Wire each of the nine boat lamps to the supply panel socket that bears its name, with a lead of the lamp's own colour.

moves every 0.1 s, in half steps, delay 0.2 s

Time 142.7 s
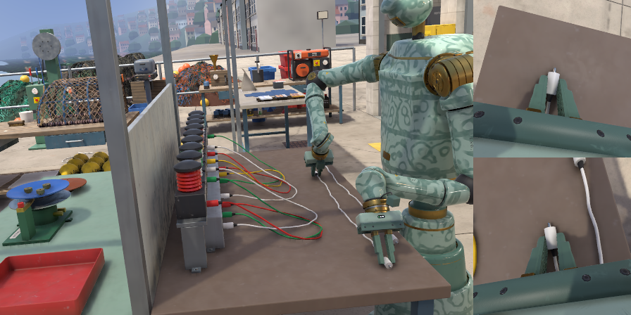C515 R575650717497582557600499507016e582553736 L587649515502582442400500497016e657616553

R493466493501488501500 L497486503500516500500
R487456491501482501500 L499480504500522500500
R472452489500476500500 L498476506500528500500
R461452490501472499500 L495472506500532500500e529484459
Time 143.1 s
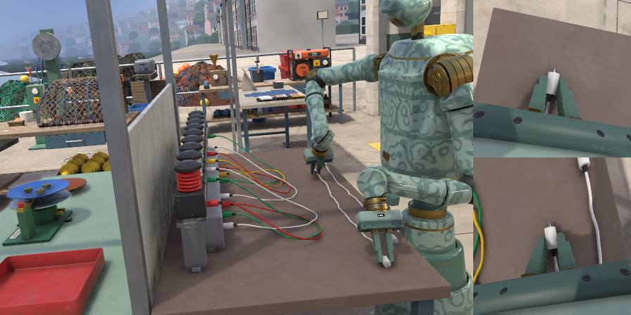C515 R574646716493582557599500512016e582550737 L586648515498582443400500504016e659615551

R451456489503470500500 L495472506499534501500
R444460488501470501500 L495474506500534500500
R443464489500470500500 L492478506500534500500
R443466489500468500500 L492480506500534500500
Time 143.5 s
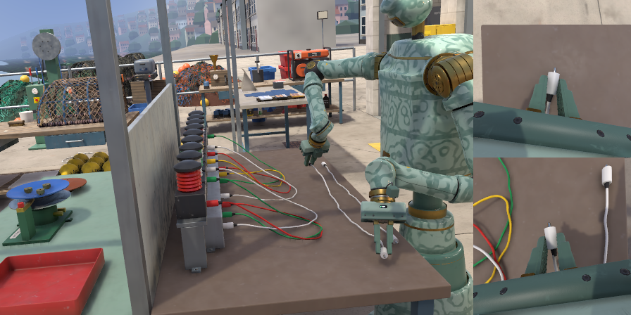C515 R566636714481582555595500532016e581541736 L585642516484582444404500527016e665612543

R447468490500470500500 L492482506500534500500e522468442
R456472493501476501500 L492482506500534500500
R468478493501484501500 L492482506500534500500
R480486496500490500500 L492482506500534500500
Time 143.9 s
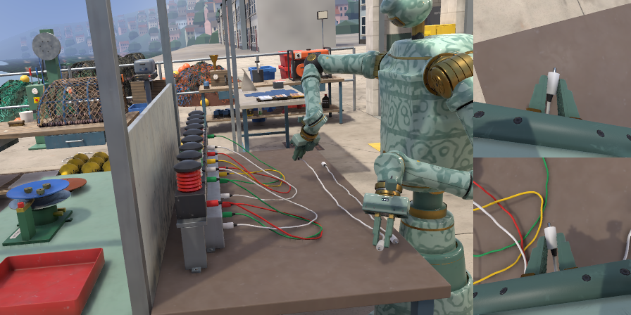C515 R554628712470582549585500553016e581534736 L584638518471582450414500551016e670606532

R491494498499494501500 L493482507499534501500
L493482507499534501500
R501500501500500500500 L493482507500534500500e511448446
L493482507500534500500
